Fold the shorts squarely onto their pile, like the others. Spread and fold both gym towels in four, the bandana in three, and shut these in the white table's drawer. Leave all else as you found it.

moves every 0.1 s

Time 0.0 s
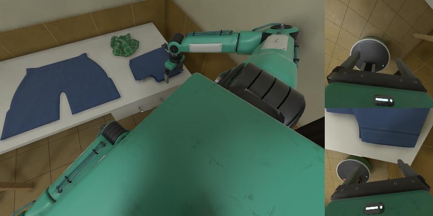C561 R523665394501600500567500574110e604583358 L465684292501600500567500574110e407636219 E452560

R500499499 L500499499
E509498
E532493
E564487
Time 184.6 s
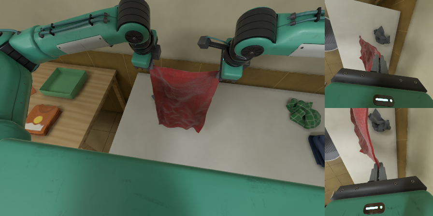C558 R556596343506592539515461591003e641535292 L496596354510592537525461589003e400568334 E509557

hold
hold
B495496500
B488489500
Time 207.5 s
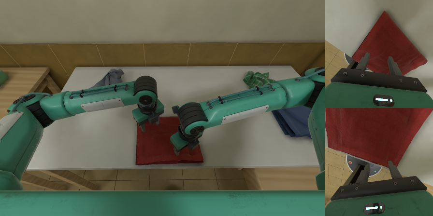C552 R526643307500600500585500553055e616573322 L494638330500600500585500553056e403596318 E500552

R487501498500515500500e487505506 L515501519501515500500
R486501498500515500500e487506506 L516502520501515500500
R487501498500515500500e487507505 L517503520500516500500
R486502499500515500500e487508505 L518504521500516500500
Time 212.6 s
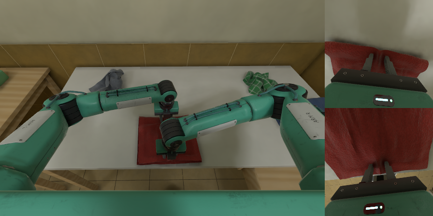C552 R514662306500600501600500507034e603590324 L511662352500600500600500506034e422601323 E500552

hold
R500501499499500500497 L500501499500500500497
hold
R500501500500500500497 L500501499500500500497
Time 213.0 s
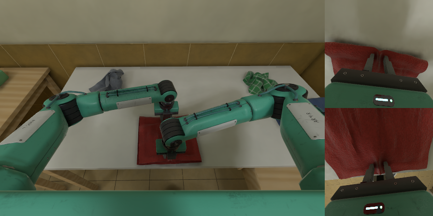C552 R514662306500600500600500507029e603590324 L511662352500600500600500507029e422601323 E500552

hold
R500501499500500500494 L499501499500500500494
hold
R500501499500500500494 L499500499500500500494
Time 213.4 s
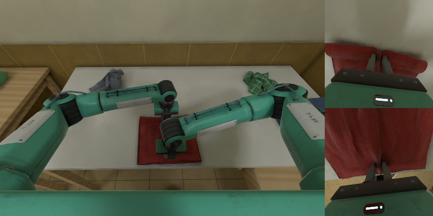C552 R514662306500600500600500507021e603590324 L511662352500600500600500507021e422601323 E500552

hold
R500501499500500500495 L500500499500500500495
R500500499
R500500499500500500497 L500500499500500500497
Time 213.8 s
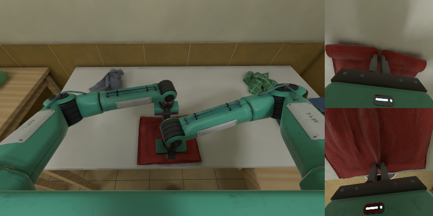C552 R514662306500600500600500507011e603590324 L511662352500600500600500506011e422601323 E500552

hold
R500501499500500500497 L500500499500500500497
hold
hold
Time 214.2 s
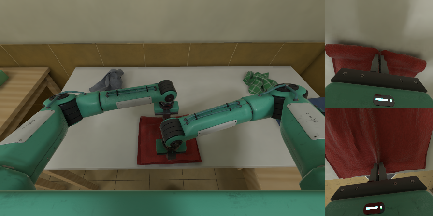C552 R514662306500600500600500507004e603590324 L511662352500600500600500506004e422601323 E500552

R500500499500500500540 L499500499500500500540
R500500499500500500540 L499500499500500500540
R499500499500500500540 L500500499500500500540
R499500499500500500537 L500500499500500500530
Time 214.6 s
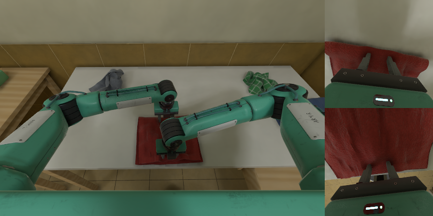C552 R514662306500600500600500507044e603590324 L511662352500600500600500506060e422601323 E500552

hold
hold
hold
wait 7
R500490499500500500494e500491503 L499489499500500500494
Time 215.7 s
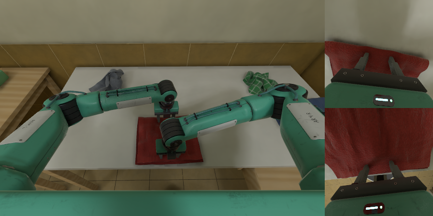C552 R514661306500600500600500507062e603590324 L511662352500600500600500506062e422601323 E500552

R501479499 L500478498
R502477499500500500494 L502477499
R504482499500500500494 L504481499500500500494
R511485500 L511485499
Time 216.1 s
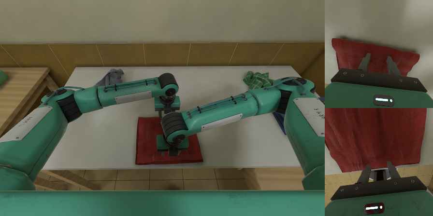C552 R515653306499600500600501507050e605584325 L512653352501600500600499506049e422597325 E500552

R518487499500500499494 L518487499500500500494
R524490499 L525488499
R527491499500500500500 L528490499e527493507
R526494499500500501500 L527494499500500501500
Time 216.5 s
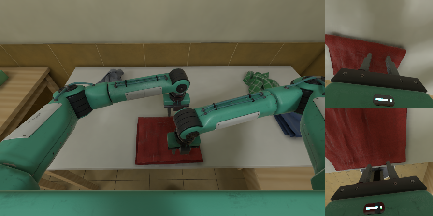C552 R526648306500600500600500507044e615580321 L523648352500600500600500506043e431595327 E500552

R524497499500500502500 L524497499500500502500
R523499499500500503500 L522498500500500503500
R522499499500500504497e531493479 L522499500500500504500
R521499499500500504500 L522499499500500505500
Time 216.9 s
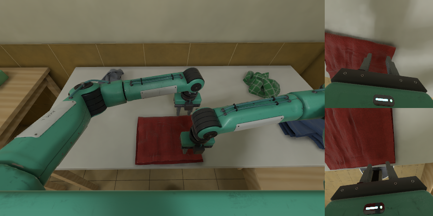C552 R536648306494600500600506507041e628578313 L533648352495600500600505506043e444593329 E500552

R521499499500500505500 L521499499500500505500
R522499499500500505500 L522499500500500505500
R521499500500500504500 L520499500500500504500
R512500499 L512499500500500502500
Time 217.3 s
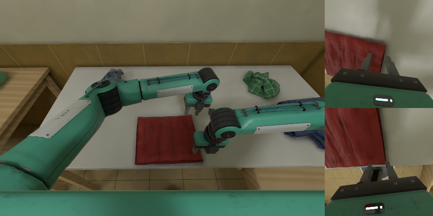C552 R545648306487599500599513507041e641576301 L542648353487599499599513506043e458591328 E500552

R502500499500500501500
hold
L498499499
hold
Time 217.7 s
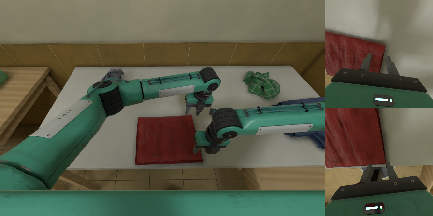C552 R545648306487599499599513507041e643575300 L542648353487599499599513506043e459591328 E500552

hold
R500504499 L499503500500500500497
R501509499 L499508502
R501510500 L499511502500499501500
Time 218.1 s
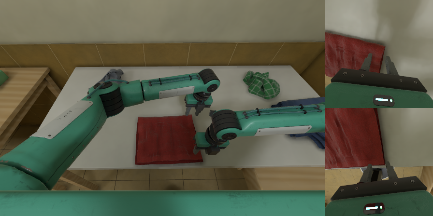C552 R546651306487599499599513507041e643577299 L542650354487599499599513507040e460592328 E500552

R500510500 L499511502
R500510499500500501500 L499510501
R500511499 L498510500
R500511499 L499511500
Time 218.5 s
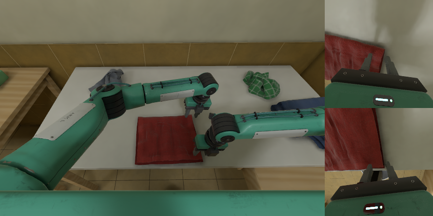C552 R546656306486599499599514507041e643579298 L542656354486599499599514507040e461594327 E500552

R499510499500499500500e498502502 L499511500e502502498
R499510499 L499510499
R499510500 L499510499
R499511499 L499511499
